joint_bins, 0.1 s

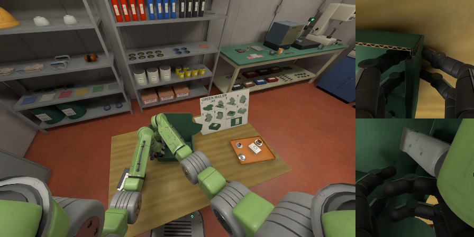R joints -35 26 31 35 148 105 72, 534 127 59, 4 6 -100, -34 94 4, 0, tips 19 -33 146, 18 -22 102, -18 -22 102, -18 -33 147. L joints -3 -17 47 70 52 -121 -42, 457 137 33, 1 -18 -98, -4 98 -18, 9, tips 18 16 144, 18 -9 143, -18 -10 143, -18 15 144. Torso joints 791. Base. Camera 111 3 815, 65 1 -76, 2 -100 0

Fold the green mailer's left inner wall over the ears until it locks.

128 128 126 128 129 126 129 0 128 128 128 128 128 127 128 128 128 128 128 128 128 129 127 128 128 128 127 11 128 128 128 128 128 128 128 128 128 128 128 128 128 128 128 128
